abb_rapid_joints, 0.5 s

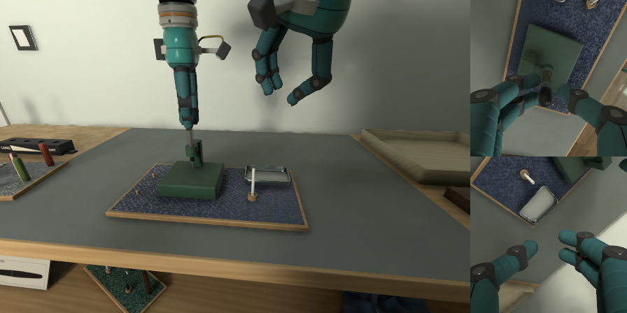R joints 90 40 -60 104 61 -90 28, 531 -15 1020, 49 11 -87, 52 76 39, 22, tips 0 -21 146, 12 19 147, -12 19 147. L joints 89 44 -64 74 -94 95 -115, 565 154 959, 0 0 -100, -95 -31 0, 18, tips 0 18 146, 12 -17 147, -12 -17 146. Torso joints 472. Base. Head 8 25. Camera 199 13 1056, 90 13 -42, 14 -99 0
T_ROB_R: MoveAbsJ [89.9,39.5,-59.5,104.3,60.7,-89.7,27.9], vmax, fine, tool0;
T_ROB_R: g_MoveTo 22.3;
T_ROB_R: Set_thumb [0.0,-20.5,145.7];
T_ROB_R: Set_index [11.5,18.9,146.6];
T_ROB_R: Set_middle [-11.5,18.9,146.6];
T_ROB_L: MoveAbsJ [89.3,44.4,-63.7,73.7,-94.3,94.6,-114.8], vmax, fine, tool0;
T_ROB_L: g_MoveTo 18.0;
T_ROB_L: Set_thumb [0.0,18.3,145.6];
T_ROB_L: Set_index [11.5,-16.9,146.8];
T_ROB_L: Set_middle [-11.5,-16.7,146.3];
Set_torso [472.0];
Set_base [0.0,0.0,0.0];
Set_head [8.0,24.9];

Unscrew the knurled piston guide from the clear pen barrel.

T_ROB_R: g_MoveTo 22.5;
T_ROB_R: Set_thumb [0.0,-20.2,145.9];
T_ROB_R: Set_index [11.5,19.9,146.8];
T_ROB_R: Set_middle [-11.5,19.9,146.8];
T_ROB_L: MoveAbsJ [89.7,44.8,-64.4,73.7,-93.7,94.2,-147.2], vmax, fine, tool0;
T_ROB_L: g_MoveTo 18.1;
T_ROB_L: Set_thumb [0.0,18.4,145.4];
T_ROB_L: Set_index [11.5,-16.8,146.8];
T_ROB_L: Set_middle [-11.5,-17.4,146.4];
